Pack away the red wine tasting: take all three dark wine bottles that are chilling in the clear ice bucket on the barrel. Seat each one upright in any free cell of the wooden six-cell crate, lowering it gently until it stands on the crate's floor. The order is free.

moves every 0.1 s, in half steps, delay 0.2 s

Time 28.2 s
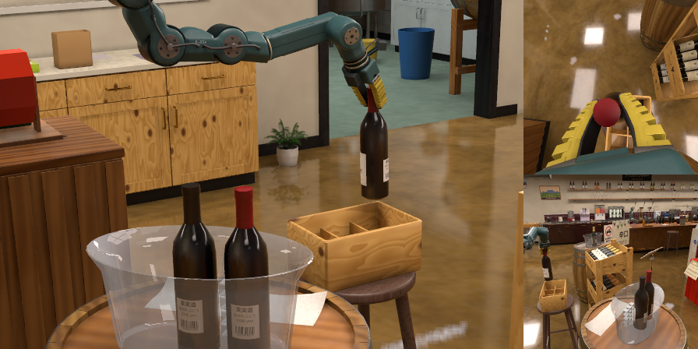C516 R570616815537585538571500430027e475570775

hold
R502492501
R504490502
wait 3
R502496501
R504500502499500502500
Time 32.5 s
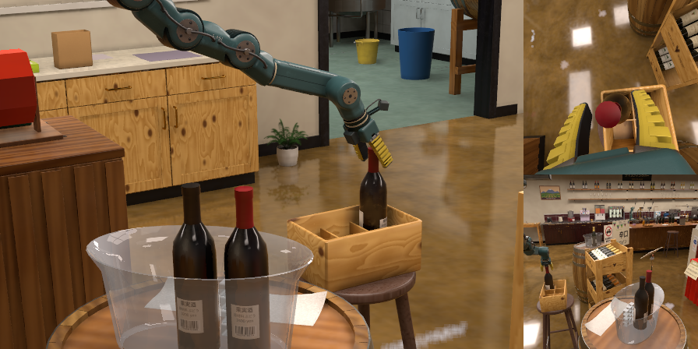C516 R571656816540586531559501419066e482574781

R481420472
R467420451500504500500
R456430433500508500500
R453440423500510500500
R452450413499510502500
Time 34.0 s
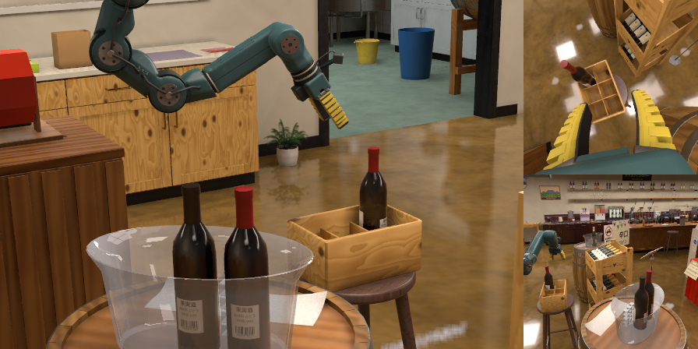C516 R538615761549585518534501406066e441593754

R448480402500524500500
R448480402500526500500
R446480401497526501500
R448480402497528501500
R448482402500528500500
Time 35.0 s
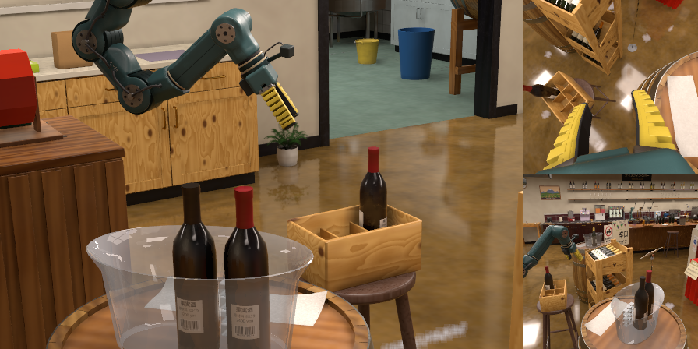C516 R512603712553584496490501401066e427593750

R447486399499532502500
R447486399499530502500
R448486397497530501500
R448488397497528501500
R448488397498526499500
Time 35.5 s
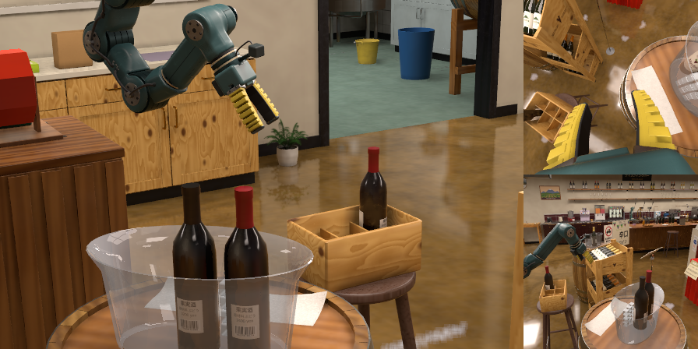C516 R498599685551584481463501407066e430591746

R448490397498526499500
R450490398497526501500
R450492398499524502500
R448492397499522502500
R449494396497522501500
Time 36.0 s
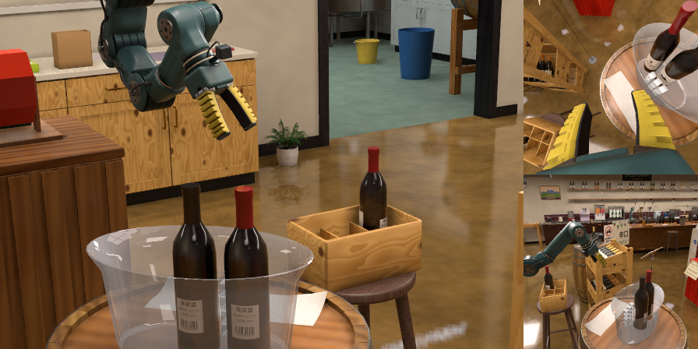C516 R483595656545583468441501419066e435589735

R451494397497520501500
R451496397498518499500
R452498395498518499500
R456504397497516501500
R460506401497514501500
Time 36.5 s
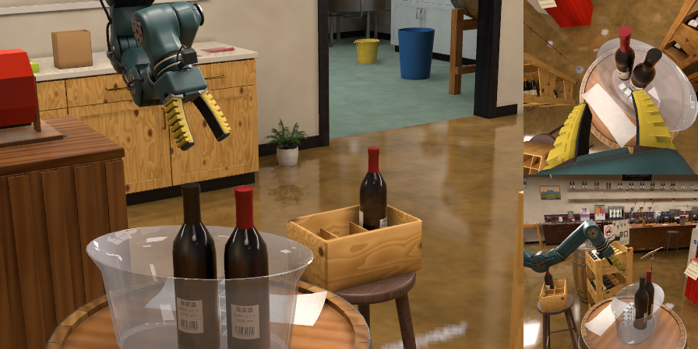C516 R471593632539583461429501430066e437583718

R468512415497512501500
R478516431497508501500
R491518454
R499516472500502500500
R501512489500502500500
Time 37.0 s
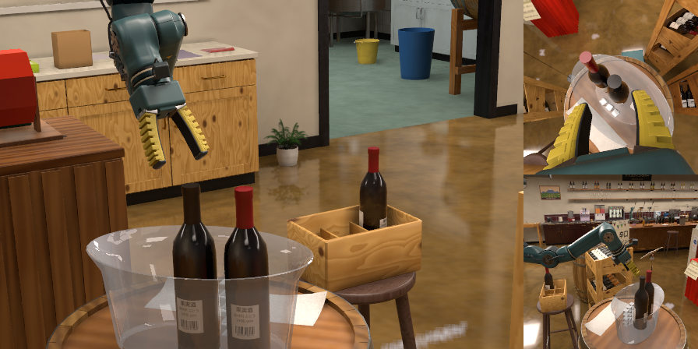C516 R461595607534583457422500438066e437575703

hold
hold
hold
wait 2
R501502498
R499504497
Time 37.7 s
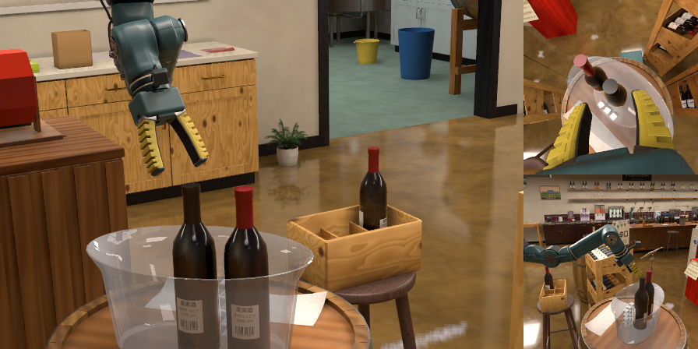C516 R461597605534583456421500439066e437574701

hold
hold
hold
R502508496
R506518492
R511532483
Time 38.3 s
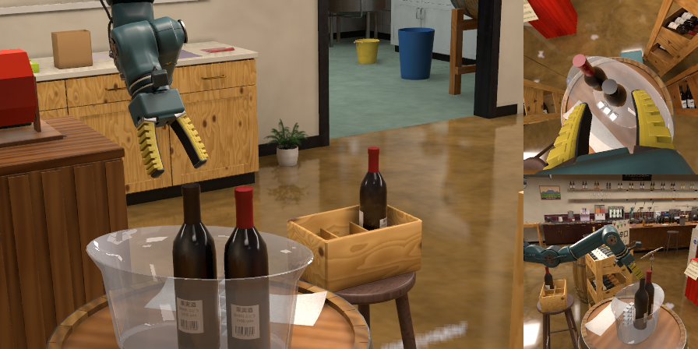C516 R461598605534583456421500439066e437574701

R515540476
R519548474
R520546475
R516540479
R511532483
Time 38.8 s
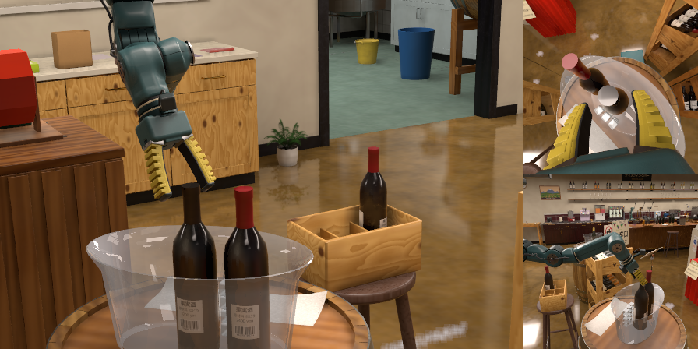C516 R465608599534583457421500439066e439574699

R508522489
R506512492
hold
R501502498
hold
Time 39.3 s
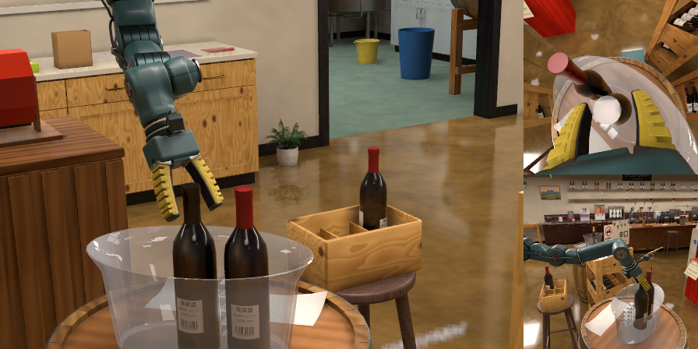C516 R467614596534583456421500439066e440574696

R500500500500500500460
R500498500500500500460
R500500500500500500460
R500500500500500500460
R500500500500500500460
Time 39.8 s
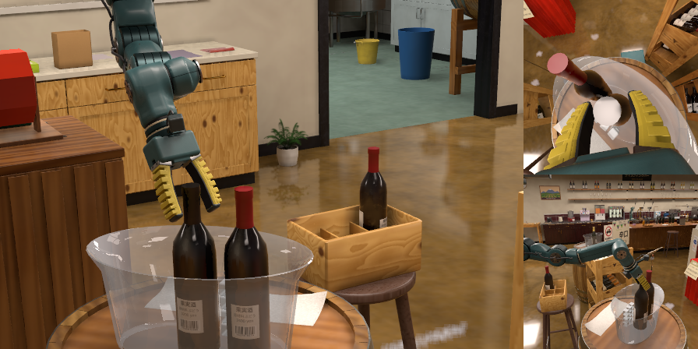C516 R467614596534583456421500439052e440574696

R500500500500500500468
hold
R500502500
hold
hold
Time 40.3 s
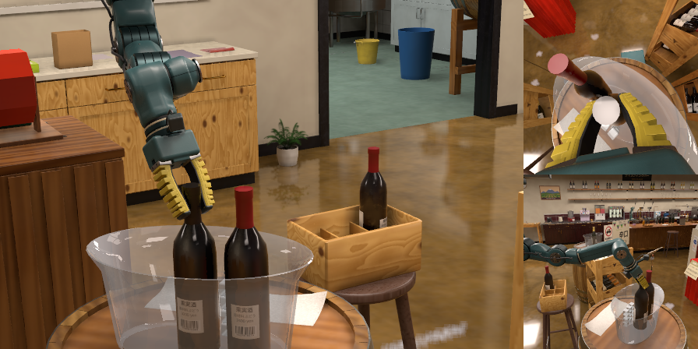C516 R467614596534583456421500439027e440573696

R500498500
R500492500
R501480498
R501462498
R502432496
R501406494
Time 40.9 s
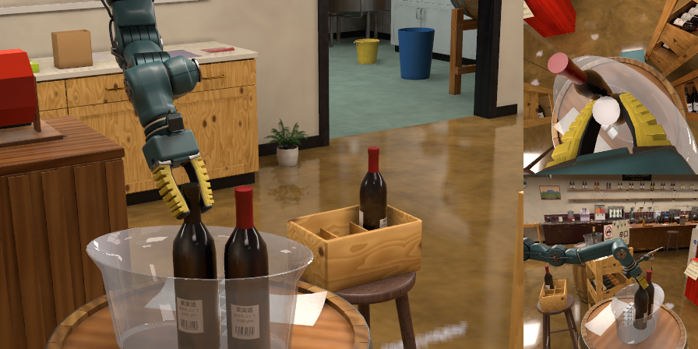C516 R467614596534583457421500439027e440573696

R500386496
R499378497
R499374497
R500380500
R507382513498498499500
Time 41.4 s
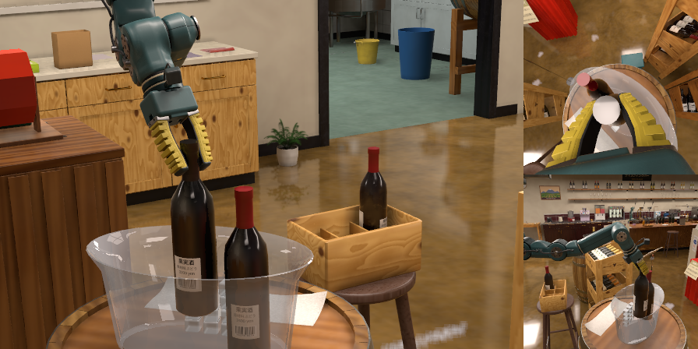C516 R467592596534583456421500439027e441566693

R517390532498496499500
R531412557500492500500
R543436576500488500500
R556460587501484498500
R566476588501480498500
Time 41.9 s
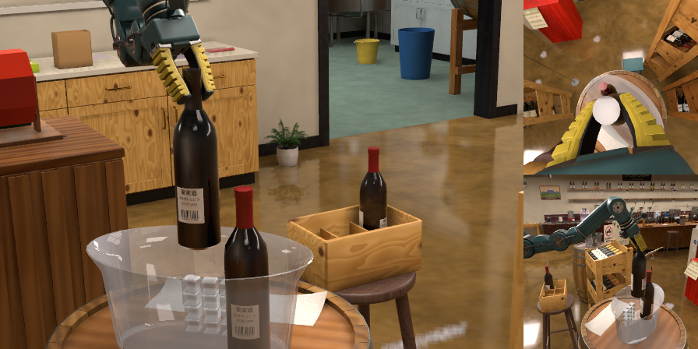C516 R471565603535583457423500437027e444555692

R574490585502478501500
R578496583500478500500
R580500579501478498500
R581502578501476498500
R584506577500476500500
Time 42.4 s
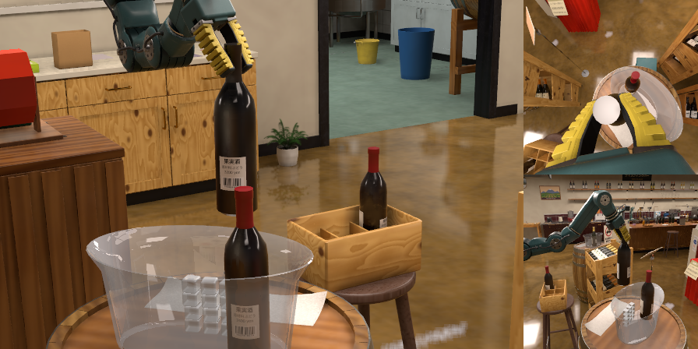C516 R486560623541583463433500426026e450560702

R583510578500476500500
R580514579502476501500
R578514578503476499500
R576516579501476498500
R573518580501476498500
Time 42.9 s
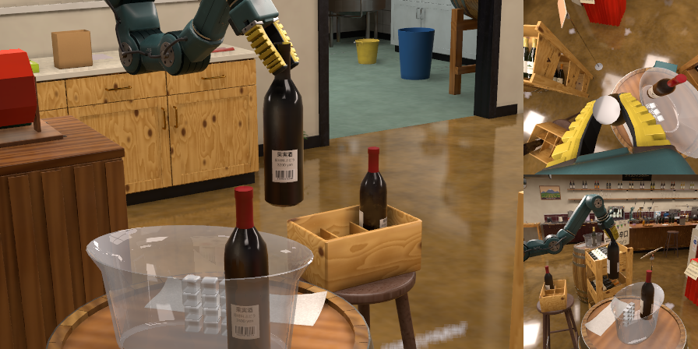C516 R509564646548583473452500412026e457565713

R569520583500476500500
R568520584500476500500
R562524588500476500500
R556526589502476501500
R553526592502478501500
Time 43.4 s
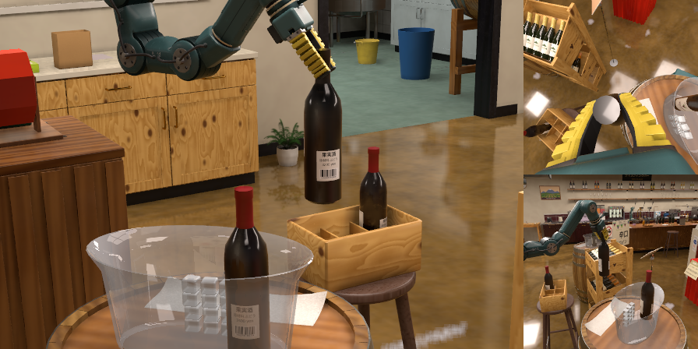C516 R529570668553583484472500404026e462570723

R549528594500478500500
R542528595500476500500
R537528597502476501500
R533528599502476501500
R529528602501476498500
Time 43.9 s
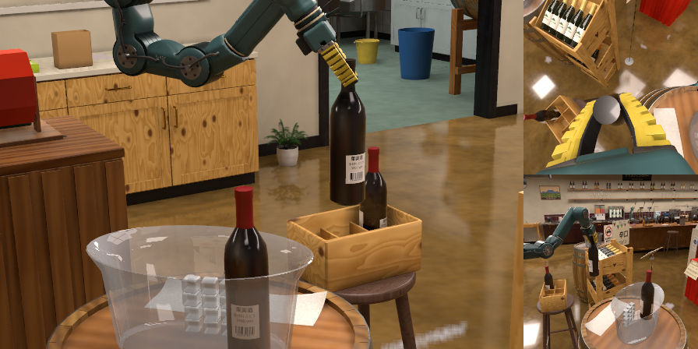C516 R542578691555583494490500400026e463575733

R522528603500476500500
R519528603502476501500
R517526604502476501500
R514526605502476501500
R512526604500476500500
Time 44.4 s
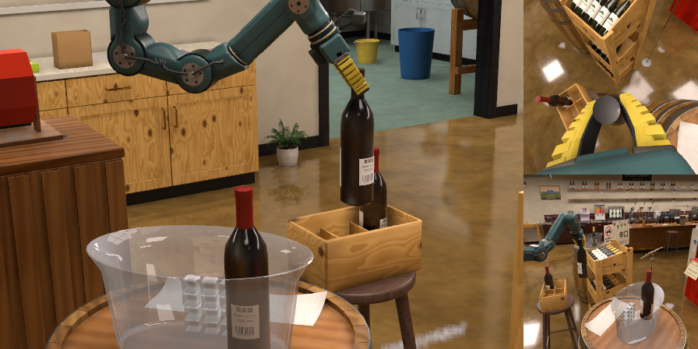C516 R550589721555583508514500401026e461580743

R511526606500476500500
R511526606500476500500
R511528606502476501500
R513528602502478501500
R514530601502478501500
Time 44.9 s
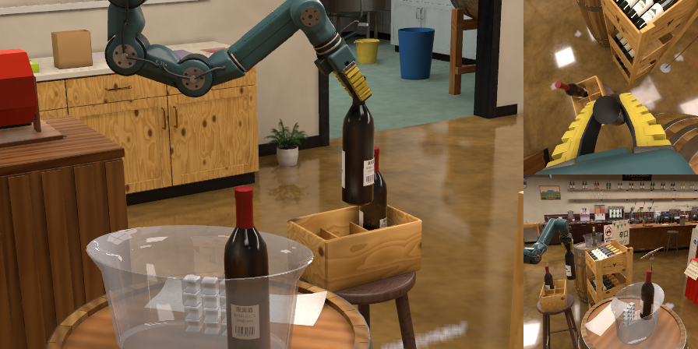C516 R553598749552583519536500407026e458584752

R516536597500478500500
R517542591500480500500
R518544573501486498500
R517542557503490499500
R512540533500494500500
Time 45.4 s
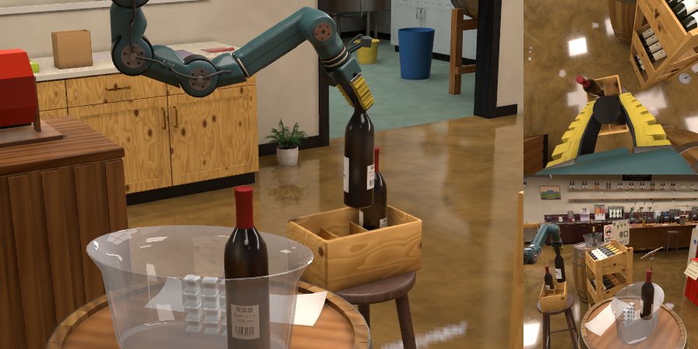C516 R557608773547583529552500415026e459585759

R508534518500496500500
R505524503
R504512497
hold
R501494498
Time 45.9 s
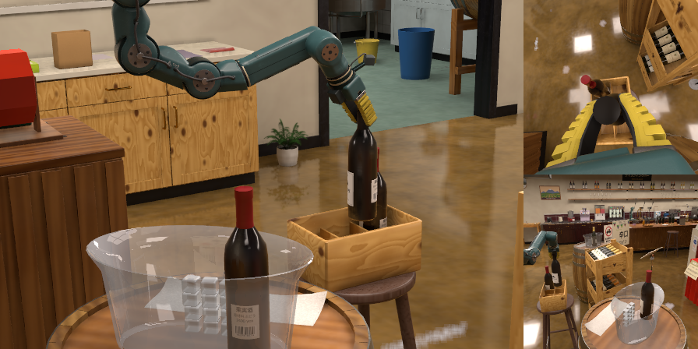C516 R560621785545583533558500419026e460587761

hold
hold
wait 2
R503490499
hold
hold
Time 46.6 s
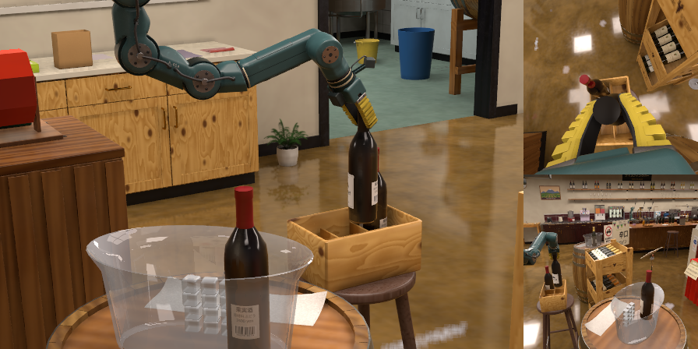C516 R560622785545583533558500419026e460587761

hold
R501498498
R504502497
R504510497498500499500
R503516499
R500528500
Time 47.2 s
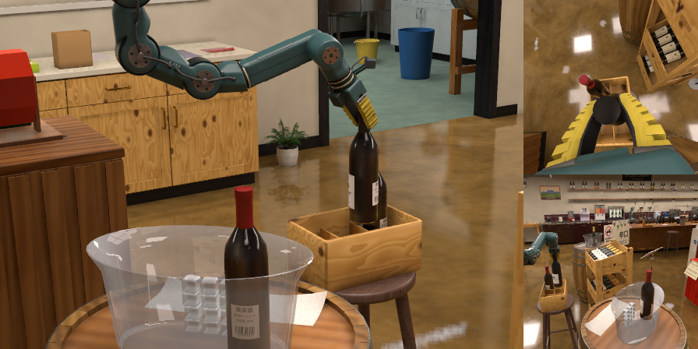C516 R560623785545583533558500419026e461587761

R500538500
R500542500
R501542498
R501548498
R500556500
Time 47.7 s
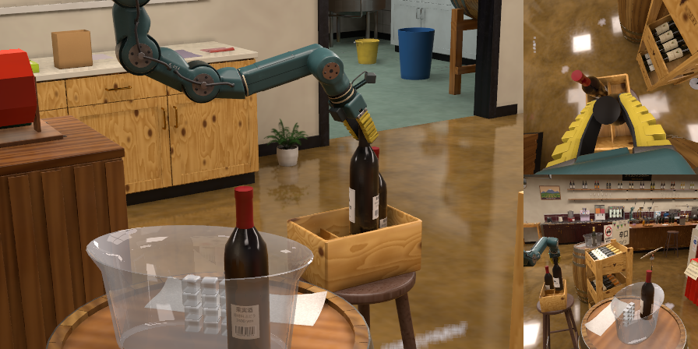C516 R561633785545583532558500419026e460590761

R500560500
R500556500
R501546498
R500532500
R502520501501500498500
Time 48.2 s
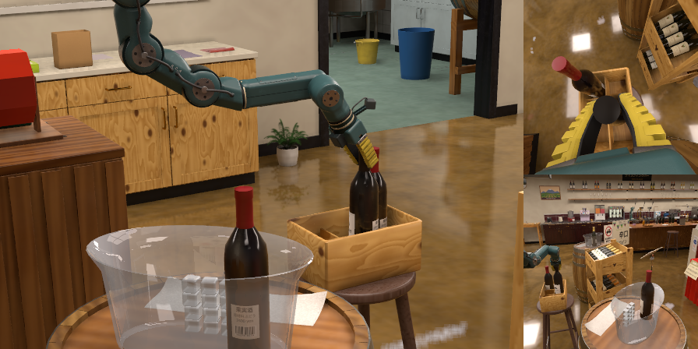C516 R561648785545583532558500419026e460592761

R500516500
R501510498
R503504499
R503502499
R500504500
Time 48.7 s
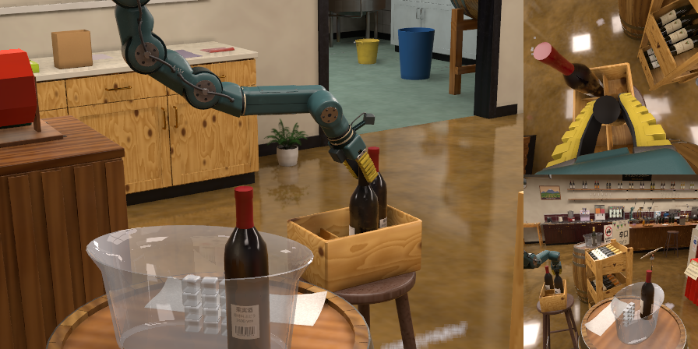C516 R560657785546583532558499419026e461593761

hold
hold
R498508499500500500540
R500506500500500500540
R500500500500500500538
